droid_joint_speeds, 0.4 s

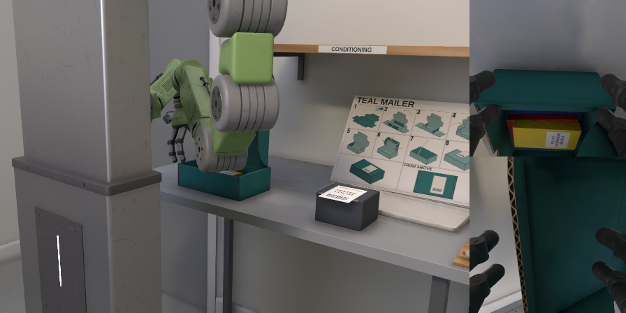R joints -56 0 39 83 103 98 16, 525 143 1008, 86 -1 -50, -50 0 -86, 88, tips 18 -52 147, 18 52 147, -18 52 147, -18 -52 146. L joints 21 -11 68 53 130 151 -78, 478 294 881, 0 -22 -98, 100 0 0, 96, tips 18 56 147, 18 -56 147, -18 -57 147, -18 57 147. Torso joints 697. Base. Camera -608 -703 1211, 78 59 -22, 61 -79 2

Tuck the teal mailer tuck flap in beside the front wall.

[0.33, 0.44, 0.18, -0.52, 0.35, 0.80, -0.69, 0.30, 0.000, 0.000, 0.000, 0.000, 0.000, 0.000, 0.000, 0.000, 0.000, 0.000, 0.000, 0.000, 0.00, 0.00, 0.00, 0.00, 0.00, 0.00, 0.00, 0.24, 0.000, 0.000, 0.000, 0.000, 0.000, 0.000, 0.000, 0.003, 0.000, 0.000, 0.000, 0.000, 0.000, 0.000, 0.000, 0.000]
